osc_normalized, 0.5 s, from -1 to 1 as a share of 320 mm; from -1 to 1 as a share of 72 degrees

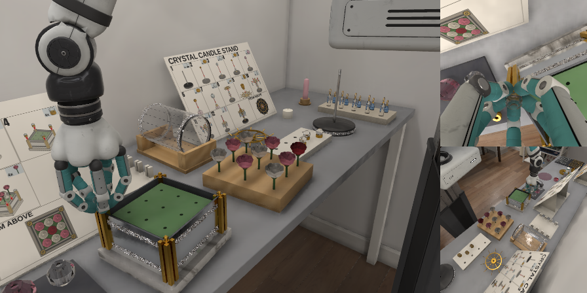R 495 350 119, 0 0 -100, -100 0 0, 13, tips 0 -14 145, 14 -5 145, 8 12 145, -8 12 145, -13 -5 145. Base. Camera 109 699 431, 38 -83 -41, -91 -40 -3

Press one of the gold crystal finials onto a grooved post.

[0.000, 0.000, -0.016, 0.000, 0.000, 0.000, 0.79, 0.000, -0.069, 0.044, 0.087, -0.027, 0.062, 0.051, 0.082, 0.069, -0.047, 0.078, 0.062, -0.089, -0.030, 0.062, 0.000, 0.000, 0.000]
